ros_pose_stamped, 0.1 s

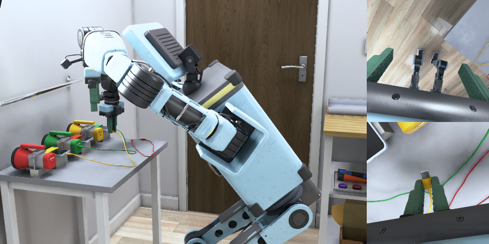R 465 -429 93, 4 -4 -100, -68 -74 0, 14. L 491 106 322, 0 0 -100, 0 -100 0, 110. Base. Camera 381 1585 621, -11 -96 -24, -99 12 -1
right_pose: {position: {x: 0.4648, y: -0.4288, z: 0.0932}, orientation: {x: 0.931, y: -0.363, z: 0.025, w: 0.011}}
right_gripper: {position: 0.0140}
left_pose: {position: {x: 0.4913, y: 0.1060, z: 0.3222}, orientation: {x: 1.000, y: 0.000, z: 0.001, w: 0.000}}
left_gripper: {position: 0.1100}
base: {forward: 0.0000, left: 0.0000, turn_left: 0.000}

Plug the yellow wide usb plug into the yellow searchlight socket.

right_pose: {position: {x: 0.4719, y: -0.4535, z: 0.0872}, orientation: {x: 0.958, y: -0.285, z: 0.030, w: 0.008}}
right_gripper: {position: 0.0000}
left_pose: {position: {x: 0.4913, y: 0.1060, z: 0.3222}, orientation: {x: 1.000, y: 0.000, z: 0.000, w: 0.000}}
base: {forward: 0.0002, left: -0.0001, turn_left: 0.000}
